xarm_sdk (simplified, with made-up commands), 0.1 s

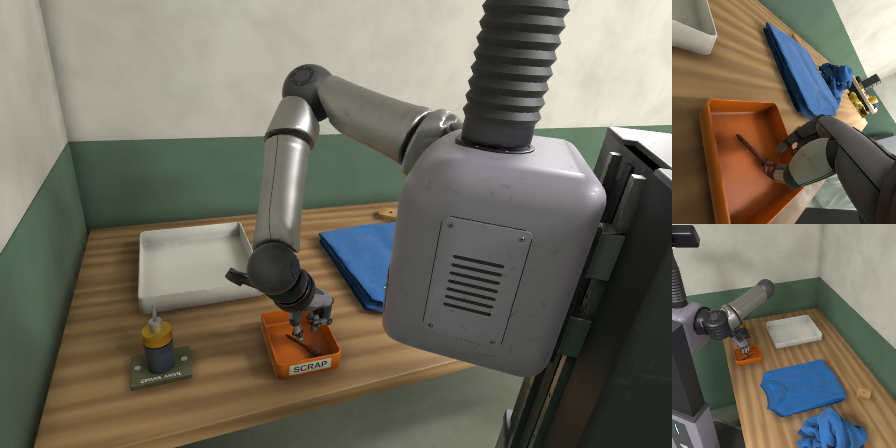R 275 -132 45, 2 -1 -100, -32 -95 0, 10, tips 13 23 104, 13 55 105, 5 37 62, -8 34 55. Base. Camera 68 414 526, 27 -86 -43, -94 -33 7
arm.set_servo_cartesian([275.5, -132.2, 45.1, 180.0, -1.3, -18.9])
arm.set_gripper_position(108)
arm.move_thumb(12.8, 23.3, 104.3)
arm.move_index(12.7, 55.4, 105.0)
arm.move_middle(5.3, 36.8, 61.9)
arm.move_ring(-8.3, 33.7, 55.4)
base.move(0.0, 0.0, 0.0)

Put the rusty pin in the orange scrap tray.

arm.set_servo_cartesian([274.8, -132.5, 87.3, 179.8, -1.3, -18.9])
arm.set_gripper_position(303)
arm.move_thumb(12.8, 10.6, 104.3)
arm.move_index(12.7, 68.1, 105.0)
arm.move_middle(5.2, 36.8, 61.9)
arm.move_ring(-8.3, 33.8, 54.9)
base.move(0.1, 0.0, 0.0)
